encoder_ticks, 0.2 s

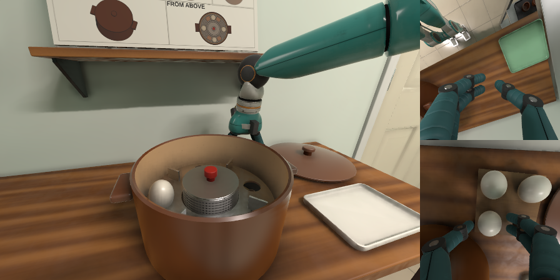R joints 84 46 -84 68 88 -67 125, 593 -211 45, 13 1 -99, 10 -100 0, 56, tips 0 -37 146, 12 36 147, -12 36 147. L joints 72 87 -55 117 -81 91 110, 389 322 208, 0 -1 -100, 47 88 -1, 16, tips 0 17 146, 12 -16 147, -12 -16 146. Torso joints 483. Base. Head -14 22. Camera 198 -23 276, 90 -23 -37, -24 -97 0
3001,2573,1089,2824,3046,1286,3468,56,0,-37,146,12,36,147,-12,36,147,2867,3034,1427,3377,1125,3081,3303,16,0,17,146,12,-16,147,-12,-16,146,483,0,0,2048,1888,2298

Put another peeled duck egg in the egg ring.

2993,2564,1088,2813,3040,1295,3465,57,0,-38,146,12,36,147,-12,37,147,2867,3034,1427,3377,1125,3080,3302,16,0,17,146,12,-16,147,-12,-15,146,483,0,0,2048,1889,2298
